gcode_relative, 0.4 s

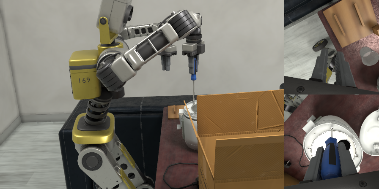R 379 47 324, -3 -1 -100, 60 80 -3, 24. L 291 391 243, -1 0 -100, 69 -73 0, 15. Base. Camera 128 -1618 817, 1 94 -33, 100 -4 -7

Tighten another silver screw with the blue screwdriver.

T1 G91 G1 X-0.1 Y-2.8 Z0.2 A1.7 B-0.3 C47.3 S0.0
